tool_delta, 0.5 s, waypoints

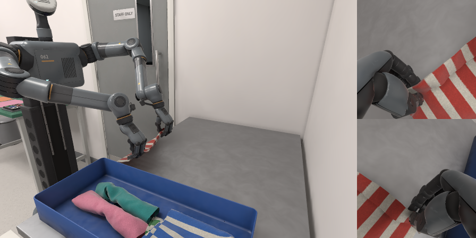R -185 400 734, -25 96 13, 85 28 -45, 0, tips 17 44 121, 24 56 125, 6 55 123, -13 51 121. L -93 404 948, -25 96 13, -84 -28 46, 0, tips 17 -45 120, 24 -58 124, 6 -57 124, -13 -53 121. Base. Camera 1260, 0 32 95, 100 0 0

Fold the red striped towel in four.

R501500500499500500500t502515493i499487495m500496498r500501500 L500501499501500500500t502487494i499512495m500505498r500500500 B500500500
